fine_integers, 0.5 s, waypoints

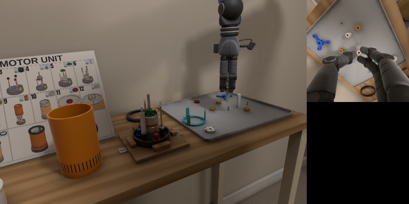R 485 -391 104, 0 0 -100, -48 88 1, 2, tips 0 -13 177, 15 15 178, -15 9 178. Base. Camera 163 308 307, 68 -66 -32, -71 -70 -7
48533,-39073,10354,7753,-30425,-75,198,0,-1280,17664,1517,1479,17832,-1517,858,17755,0,0,0

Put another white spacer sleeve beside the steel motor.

54395,-21834,16326,-1634,-31348,-27,0,0,-960,17540,1517,1092,17686,-1517,916,17747,1,0,-2
